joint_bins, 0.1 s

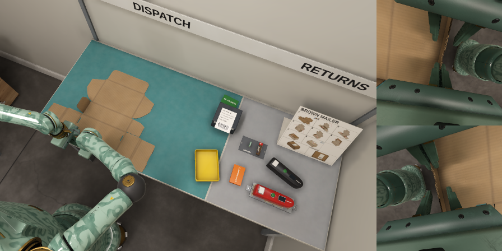R joints 86 25 -105 95 103 -67 -1, 451 -42 65, -1 27 -96, 100 -1 -1, 36. L joints 85 23 -104 94 101 -68 1, 452 28 66, 1 -26 -97, -100 1 -1, 3. Torso joints 362. Base. Camera 278 -531 1235, 36 10 -93, 38 -92 5

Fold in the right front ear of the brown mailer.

127 139 128 133 128 128 119 83 128 128 128 128 128 128 128 0 128 128 128 128
